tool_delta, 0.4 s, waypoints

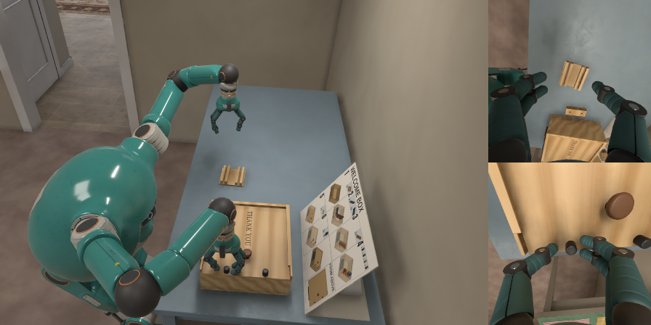R -17 976 704, 5 100 -1, 100 -5 -7, 32, tips 0 -26 145, 12 23 146, -12 23 146. L -33 881 1290, -1 100 0, 99 1 13, 69, tips 0 44 146, 12 -42 147, -12 -42 147. Base. Camera 1090, 2 63 77, 100 -4 0

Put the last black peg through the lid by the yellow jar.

R499499471500500500507t500497501i500503500m500504500 L500500500500500501501t500500500i500500500m500500500
